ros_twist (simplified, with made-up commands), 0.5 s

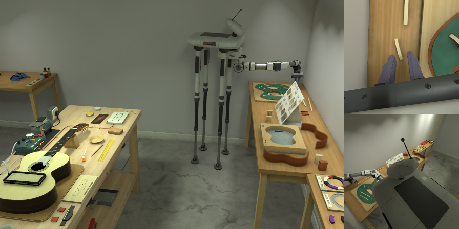R 820 291 70, 20 -39 -90, -88 -47 0, 24. Base. Camera 846 -3214 1256, -35 83 -43, 92 38 -1

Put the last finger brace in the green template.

twist: {linear: {x: 0.006, y: 0.002, z: -0.004}, angular: {x: 0.00, y: 0.00, z: -0.02}}
gripper: {position: 0.024}
cmd_vel: {linear: {x: 0.000, y: 0.000}, angular: {z: 0.000}}
